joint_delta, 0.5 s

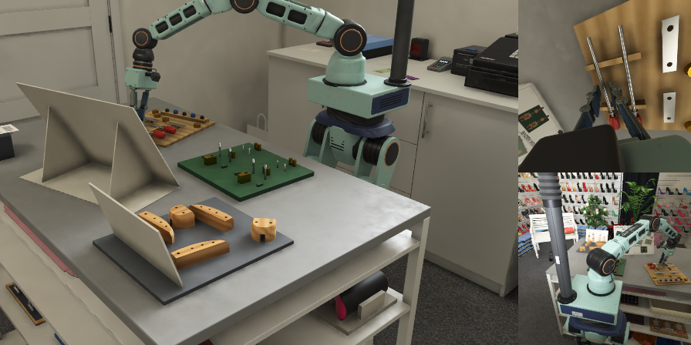R joints 37 64 -6 55 23 56 20, 604 -403 45, 25 9 -97, -92 -29 -26, 21. Torso joints 429. Base. Camera 1454 1177 638, -61 -69 -40, -75 66 1

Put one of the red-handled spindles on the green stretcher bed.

R499505500497500497501479
